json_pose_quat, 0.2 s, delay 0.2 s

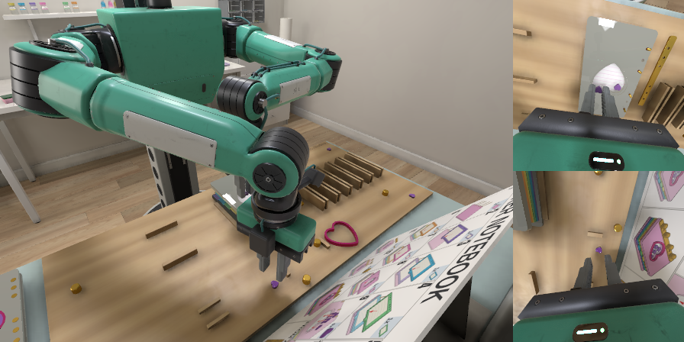R 778 -150 62, 0 -1 -100, 95 30 0, 23. L 594 -76 81, 0 0 -100, 1 100 0, 13. Base. Camera 996 -348 449, -67 50 -55, 60 80 0
{"right": {"position": [0.778, -0.150, 0.062], "rotation": [0.003, 0.590, 0.807, -0.001], "gripper": 0.023}, "left": {"position": [0.594, -0.076, 0.081], "rotation": [0.002, -0.003, -1.000, -0.001], "gripper": 0.013}, "base": [0.000, 0.000, 0.000]}

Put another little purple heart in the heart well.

{"right": {"position": [0.778, -0.148, 0.057], "rotation": [0.005, 0.581, 0.814, 0.003]}, "left": {"position": [0.594, -0.076, 0.078], "rotation": [0.003, -0.004, -1.000, -0.001], "gripper": 0.000}}
